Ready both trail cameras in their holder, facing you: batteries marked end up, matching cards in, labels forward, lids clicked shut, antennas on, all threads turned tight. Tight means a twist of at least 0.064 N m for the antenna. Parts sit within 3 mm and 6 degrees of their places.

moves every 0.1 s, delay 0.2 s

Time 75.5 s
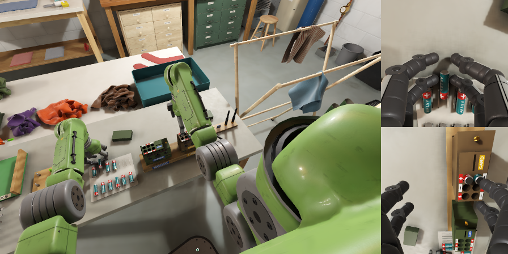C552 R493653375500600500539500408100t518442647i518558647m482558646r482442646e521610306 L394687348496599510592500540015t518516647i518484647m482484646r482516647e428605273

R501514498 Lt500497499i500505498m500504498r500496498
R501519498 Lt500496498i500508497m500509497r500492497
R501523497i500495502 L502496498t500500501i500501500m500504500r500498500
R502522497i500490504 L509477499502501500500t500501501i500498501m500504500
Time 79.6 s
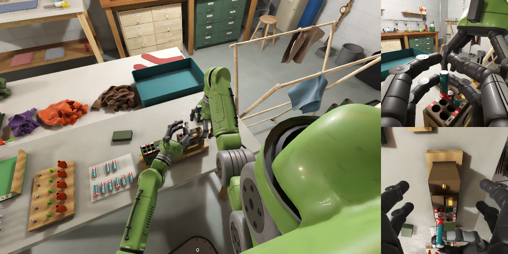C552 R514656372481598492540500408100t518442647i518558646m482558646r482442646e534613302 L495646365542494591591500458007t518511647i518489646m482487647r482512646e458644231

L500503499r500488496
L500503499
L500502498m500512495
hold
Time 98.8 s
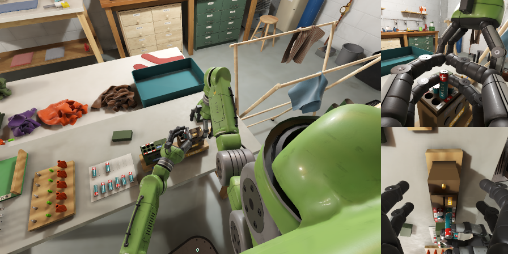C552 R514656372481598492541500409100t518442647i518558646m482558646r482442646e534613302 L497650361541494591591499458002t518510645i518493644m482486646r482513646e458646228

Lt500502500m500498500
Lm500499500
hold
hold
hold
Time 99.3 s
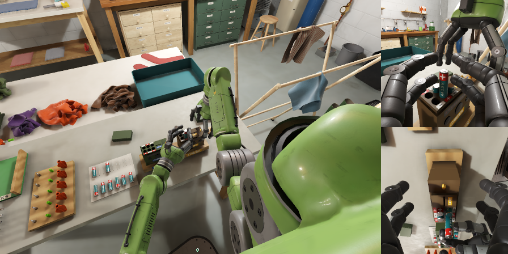C552 R514656372481598492541500409100t518442647i518558646m482558646r482442646e534613302 L497650360541494591591499458019t518518646i518483646m482482646r482518646e458646228

hold
L499499497
L493499490499499500500
L486498483497499500500
L480496485493498500500
L475494492489495500500
L472495496487494500500
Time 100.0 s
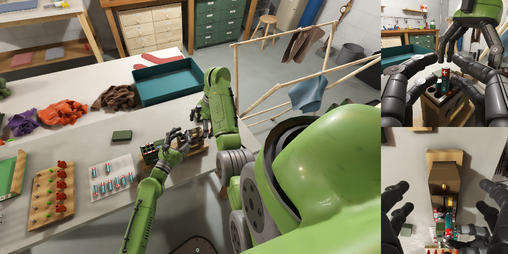C552 R514656371481598492541500409100t518442647i518558646m482558646r482442646e534613302 L494650357541496591591498459019t518518646i518483646m482482646r482518646e457646223

R498501499500500499500 L470495497486494500500
R481512491503501494500 L462493497481492500500
R462525481505501488500e482517479 L450492497475489501500e499489502
R459531479506501487500 L442490496472487501500
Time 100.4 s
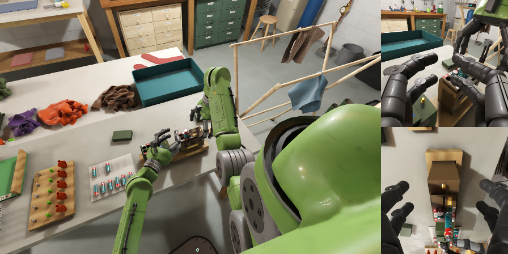C551 R514656372481598492541500409100t518442647i518558646m482558646r482442646e534613303 L482648355534514593594492467019t518518646i518483646m482482646r482518646e456641219

R466531483505500489500 L440489496471487500500
R481520490503500494500 L442490496471487500500
R494507497 L445493496472488501500
L447501494472488501500
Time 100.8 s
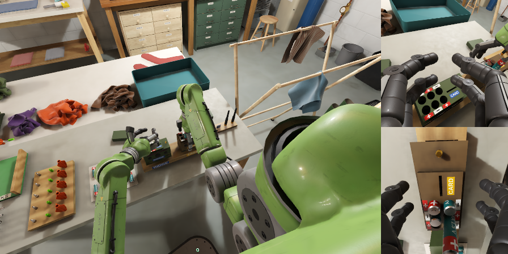C551 R499669365499600499540499408100t518442647i518558646m482558646r482442646e527621295 L458645353518550585598483489019t518518646i518483646m482482646r482518646e454635226

R502499499 L450512490472488501500
L456525485474490501500
L462535482477491501500
L466541481478491500500
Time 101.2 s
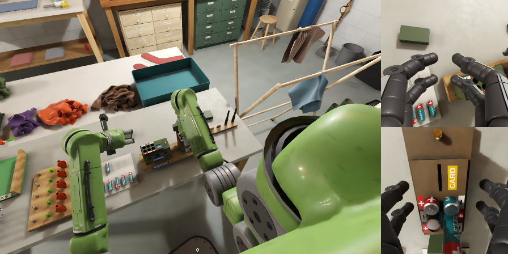C552 R497671364500600500539500408100t518442647i518558646m482558646r482442646e526622293 L433648349504581559598484514019t518518646i518483646m482482646r482518646e448624242

L468543481479491500500
R500499499 L468544480480491501500
L469541481481492501500
L480526488488495501500
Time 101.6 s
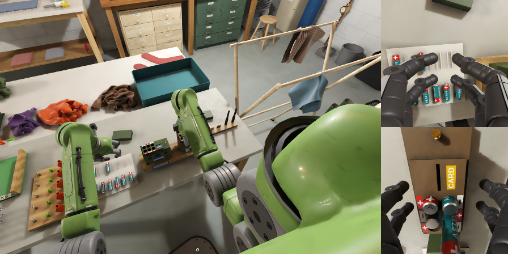C552 R498671364500600500539500408100t518442647i518558646m482558646r482442646e527622293 L417666341499596528595492531019t518518646i518483646m482482646r482518646e443619251

L493508495496498501500
hold
hold
hold
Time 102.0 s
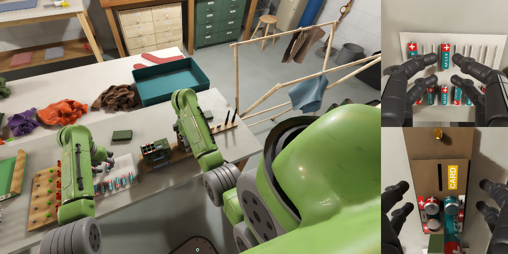C552 R498671363500600500539500408100t518442647i518558646m482558646r482442646e527622293 L408678334496599510592500540019t518518646i518483646m482482646r482518646e439617256

hold
R499504499e499501502 L496507512t500495500i500504500m500504500r500495500e495487514
R498508498 L492514522
R499509498 L493516518i500504500m500504500
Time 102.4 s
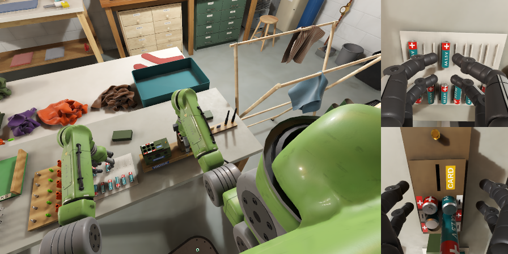C552 R498671364500600500539500408100t518442647i518558646m482558646r482442646e527622293 L408678335496599510592500540019t518518646i518483646m482482646r482518646e438617256

R501509498 L496516511t500496500i500504500m500504500r500495500
R502514497 L496509511i500504500m500504500
R503520496 L494502514t500497499i500504499m500504499r500496499
R503526497 L493499517t500495498i500507497m500508497r500492497
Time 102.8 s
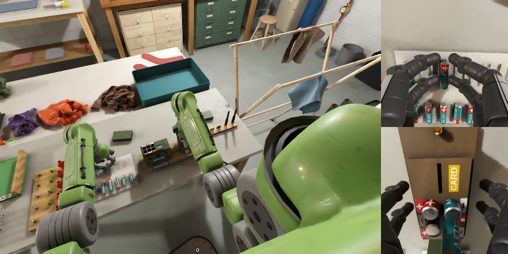C552 R497674364500600501540501408100t518442647i518558646m482558646r482442646e527624293 L406686342496600509592500540009t518512646i518487646m482486646r482513647e436614264

R502528497 L493500518
R502522497 L496500512t500496499i500506498m500508497r500492497
hold
Li500503499
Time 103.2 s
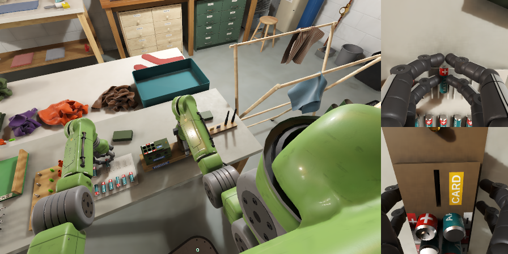C551 R497679365500600501539501408100t518442647i518558646m482558646r482442646e527626294 L403686350496599510592500540000t518507645i518493644m482489646r482510646e432608274

Lt500503501i500496502m500501500r500500501
Lm500501501
hold
L501501501m500502501
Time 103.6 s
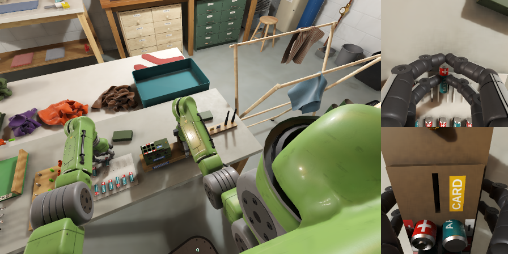C551 R497680365500600501539501408100t518442647i518558646m482558646r482442646e527626294 L402686351496599510592500540000t518507645i518493645m482489646r482510646e432607275

Lm500503500
L501501501r500499499
Lr500498499
Lm500503499
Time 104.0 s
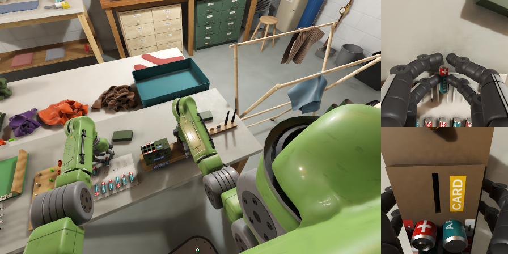C551 R497680365500600501539501408100t518442647i518558646m482558646r482442646e527626294 L402686351496599510592500540004t518510646i518490646m482489647r482511647e432607275

hold
R502516496 Lt500506500i500494500m500497499r500504499
R502522496 Lm500496499r500505499
R503523496 Lm500495499r500506499
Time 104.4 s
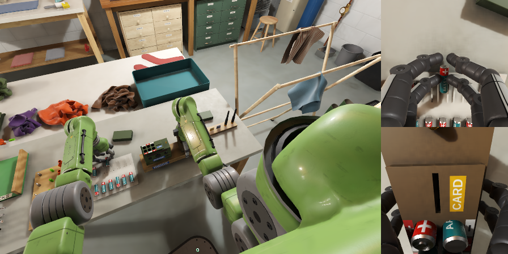C551 R497680365500600501539501408100t518442647i518558646m482558646r482442646e527626294 L402686351496599510592500540004t518510646i518490646m482489647r482511647e432607275

Lm500496499r500503500
R503501496 L499501503m500498500
R502480496 L497504507r500500501
R501458499 L497504507m500500501
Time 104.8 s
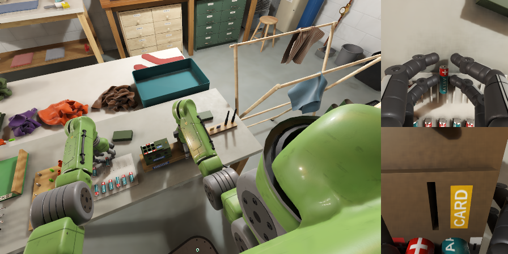C551 R497683364500600501539501408100t518442647i518558646m482558646r482442646e527627293 L402687351496599510592500540015t518516646i518484646m482484646r482516646e432607275

R501446499
R499446499
R496448502
R487462513
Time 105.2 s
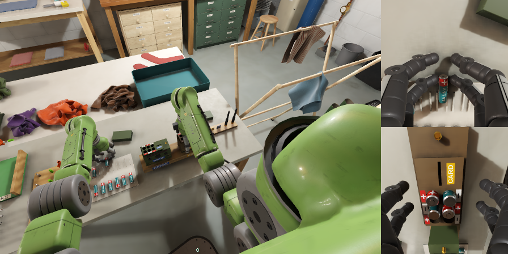C552 R498665363500600500539500408100t518442647i518558646m482558646r482442646e527621292 L401688352496599509592500540016t518516646i518484646m482484647r482516647e431605276

R474485528
R474499529
R487501515
R498500502
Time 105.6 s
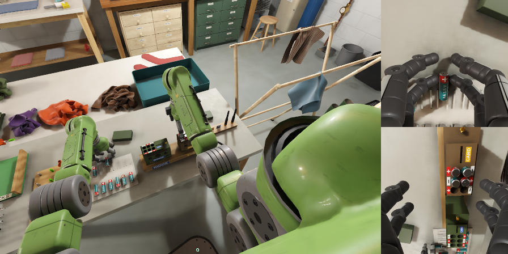C551 R490653372500600500539500408100t518442647i518558646m482558646r482442646e522612303 L401688353496599510592500540016t518516646i518484646m482484647r482516647e430605277

hold
hold
hold
L500500498
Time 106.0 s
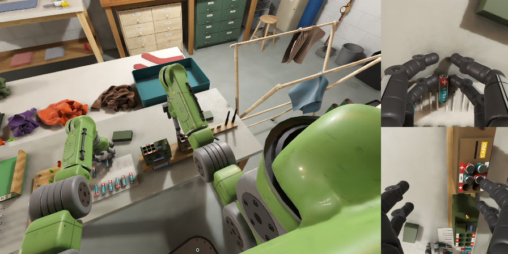C552 R488653373500600500539500408100t518442647i518558646m482558646r482442646e520611305 L401688352496599510592500540016t518516646i518484646m482484647r482516647e431605276

R499501500 L499500497
L500499496
R500499498
hold
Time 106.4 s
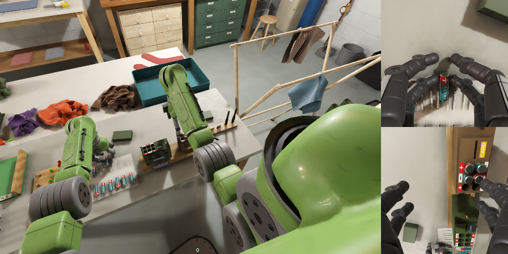C552 R488654373500600500539500408100t518442647i518558646m482558646r482442646e520611305 L401688352496599510592500540016t518516646i518484646m482484647r482516647e431605276

hold
R501500498 Lm500501500r500499500
R500506499 Lt500496500i500504500m500505500r500495500
R500512499
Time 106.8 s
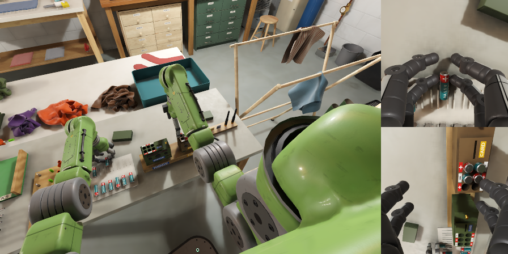C552 R488654373500600500539500408100t518442647i518558646m482558646r482442646e520611305 L401688352496599510592500540016t518516646i518484646m482484647r482516647e431606275

R500513499 Lt500501500i500501500m500501499r500499499
R500513498 Lt500499499i500504498m500506497r500494497
R501517497 Lt500497498i500506497m500508496r500492496
R501520497i500496502 L501496499r500491497
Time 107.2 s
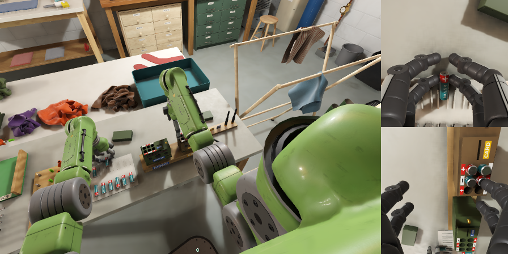C552 R488657374500600500539500408103t518442647i518561645m482558646r482442646e520613305 L401688352496599510592500540011t518514646i518487646m482486647r482514647e431606276

R501520497i500494504 L508476500503502500500t500497499m500508497
R502514497i500487506 L517454500507503500500
R503495496i500481508 L528447498513505500500
R506477497504500504500i500478508e506506492 L537449496517508499500e521521459
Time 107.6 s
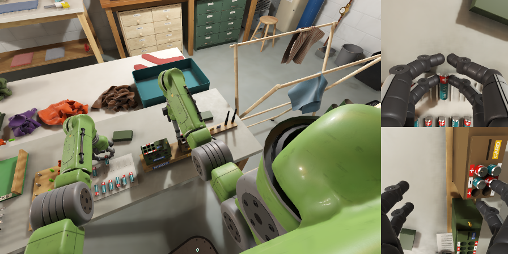C551 R488659374503600497540496408114t518442647i518572641m482558646r482442646e519613308 L404681352496599514593499538001t518510644i518493644m482487646r482513646e432607274

R523480495502500508500i500484504 L542450494519509499500
R541493492498501512500i500498500 L542451494519508499500
R551505490496501514500i500505498 L544453496520509499500
R549510491496500513500i500508498 L547459498522510499500
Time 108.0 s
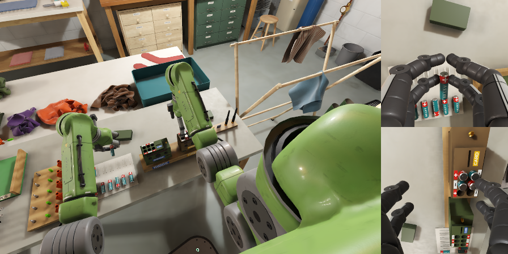C552 R495652372496600497540499408093t518442647i518550649m482558646r482442646e522612305 L420658351499592539596490526001t518510644i518493643m482487646r482513646e442614255

R529507494497500507500 L551471501525511499500
R509503498499500502500i500503499 L553483503528512499500
L552494504529513499500
R498499499e500491500 L552500505530513498500
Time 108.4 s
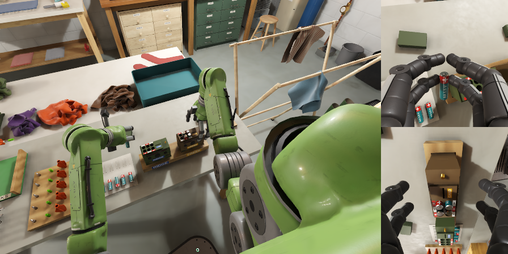C552 R510655370480598492539500408099t518442647i518557647m482558646r482442646e532615301 L440642352507573568599484506001t518510644i518493643m482487646r482513646e448621240

Re500489499 L554503505531513498500e505515480
L555503505531513499500
L552504504529512499500
L549504505527511499500
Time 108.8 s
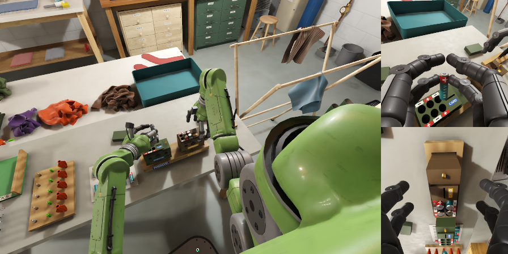C552 R510656370481598492539500408100t518442647i518558647m482558646r482442646e533614301 L465642356524538589597486480001t518510644i518493643m482487646r482513646e455631225

L541506508523509499500
L533510511518507499500
L528509513515506500500
L517505508509504500500e503511515
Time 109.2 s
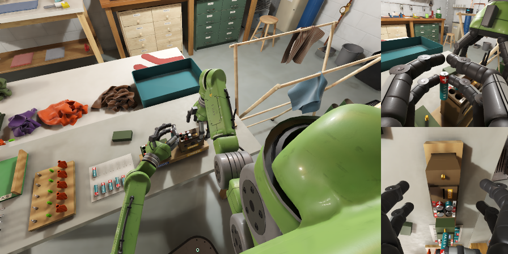C552 R510657370481598492539500408100t518442647i518558647m482558646r482442646e533614301 L485644360538504592593496462001t518510644i518493643m482487646r482513646e456640224

Le501505505
L501500497
hold
hold
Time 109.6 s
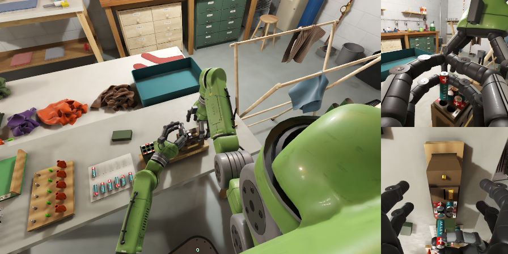C552 R510656370481598492540500408100t518442647i518558647m482558646r482442646e533613300 L491645363542494591591500458001t518510644i518493643m482487646r482513646e457644229

hold
L499500500
L499500501
hold
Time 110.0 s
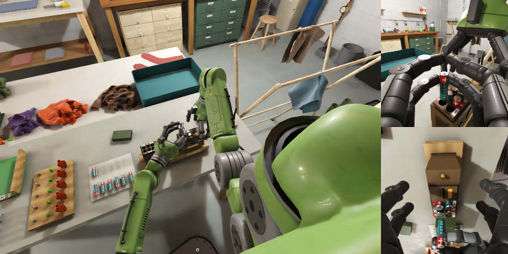C552 R510656370481598492539500408100t518442647i518558647m482558646r482442646e533613301 L491645363542494591591500458001t518510644i518493643m482487646r482513646e457644229

hold
hold
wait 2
L500501499
L500503499
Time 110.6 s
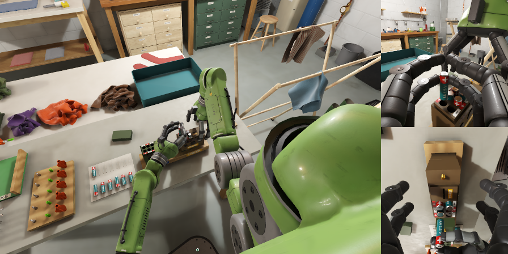C552 R510656370481598492539500408100t518442647i518558647m482558646r482442646e533613301 L491645363542494591591500458001t518510644i518493643m482487646r482513646e457644230

L500504498
L500504498
L500503498
L499502499
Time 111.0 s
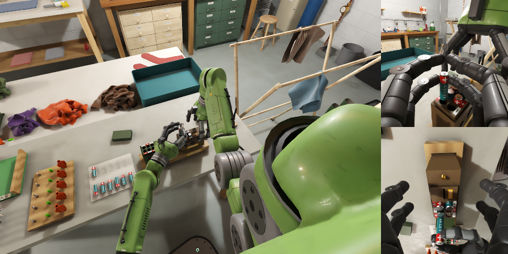C552 R510656370481598492539500408100t518442647i518558647m482558646r482442646e533613300 L491646363542494591591500458001t518510644i518493643m482487646r482513646e457644229

L499502499
L500503498
L500502498
hold
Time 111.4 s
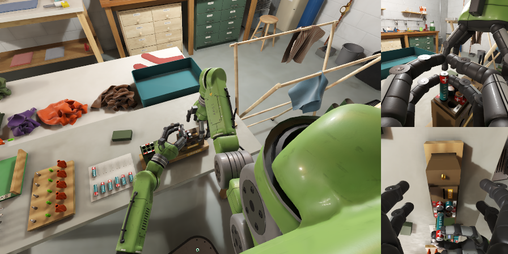C552 R510656370481598492539500408100t518442647i518558647m482558646r482442646e533613301 L491648363542494591591500458001t518510644i518493643m482487646r482513646e457644230

hold
Li500499501m500507498r500494498
Lt500503501i500496502m500502499r500498499
Lt500507502i500491503m500497500r500503500
Lt500507502i500491502m500496500r500504500
Lm500495500r500504500
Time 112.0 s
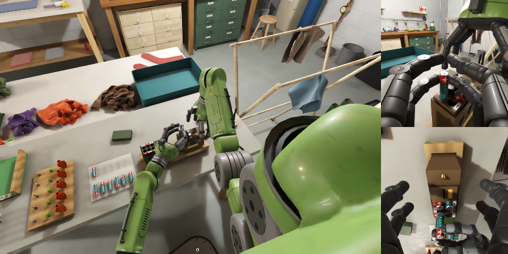C552 R510656370481598492539500408100t518442647i518558647m482558646r482442646e533613301 L491649363542494591591500458004t518511645i518491645m482487646r482513646e457644230

Lm500497501
Lt500501500
hold
hold
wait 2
